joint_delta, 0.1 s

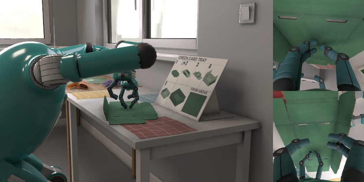R joints 126 50 -72 113 101 -92 -72, 430 -28 80, -2 1 -100, -96 28 2, 44, tips 0 -31 129, 12 31 132, -12 29 130. L joints 122 66 -89 100 -57 65 34, 494 74 24, -23 -42 -88, 94 -33 -9, 7, tips 0 13 145, 12 -11 146, -12 -12 147. Torso joints 273. Base. Camera -37 -1405 365, 36 92 -17, 93 -36 -1

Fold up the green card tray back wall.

R500500500499500500499501t500499500i500499499m500502501 L492496498497495494496502t500501500i500496502m500500500 B500500500
